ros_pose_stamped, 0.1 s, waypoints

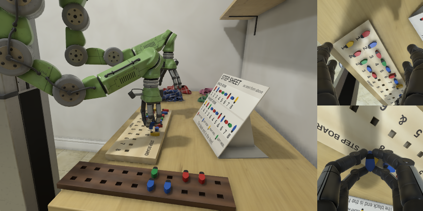R 435 -35 92, 0 -1 -100, -40 91 -1, 6, tips 19 -11 146, 18 11 146, -18 10 146, -18 -10 145. L 520 312 188, 0 0 -100, 73 -68 0, 126, tips 18 74 147, 18 -74 147, -18 -74 147, -18 74 147. Base. Camera 457 -802 379, 1 96 -27, 100 -1 1
right_pose: {position: {x: 0.4350, y: -0.0354, z: 0.0922}, orientation: {x: 0.206, y: -0.979, z: 0.006, w: 0.001}}
right_gripper: {position: 0.0055}
right_thumb: {thumb_x: 0.0190, thumb_y: -0.0105, thumb_z: 0.1457}
right_index: {index_x: 0.0184, index_y: 0.0110, index_z: 0.1460}
right_middle: {middle_x: -0.0184, middle_y: 0.0099, middle_z: 0.1457}
right_ring: {ring_x: -0.0184, ring_y: -0.0103, ring_z: 0.1455}
left_pose: {position: {x: 0.5197, y: 0.3122, z: 0.1883}, orientation: {x: 0.917, y: 0.398, z: 0.000, w: 0.002}}
left_gripper: {position: 0.1261}
left_thumb: {thumb_x: 0.0184, thumb_y: 0.0740, thumb_z: 0.1466}
left_index: {index_x: 0.0184, index_y: -0.0741, index_z: 0.1465}
left_middle: {middle_x: -0.0184, middle_y: -0.0741, middle_z: 0.1465}
left_ring: {ring_x: -0.0184, ring_y: 0.0741, ring_z: 0.1465}
base: {forward: 0.0000, left: 0.0000, turn_left: 0.000}

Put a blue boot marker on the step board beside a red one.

right_pose: {position: {x: 0.4172, y: 0.0232, z: 0.0916}, orientation: {x: 0.377, y: -0.926, z: 0.000, w: 0.002}}
right_gripper: {position: 0.0000}
right_thumb: {thumb_x: 0.0187, thumb_y: -0.0007, thumb_z: 0.1410}
right_index: {index_x: 0.0184, index_y: -0.0047, index_z: 0.1391}
right_middle: {middle_x: -0.0184, middle_y: -0.0038, middle_z: 0.1397}
right_ring: {ring_x: -0.0184, ring_y: 0.0034, ring_z: 0.1395}
left_pose: {position: {x: 0.5197, y: 0.3122, z: 0.1884}, orientation: {x: 0.919, y: 0.395, z: -0.002, w: -0.001}}
base: {forward: 0.0000, left: 0.0003, turn_left: 0.000}
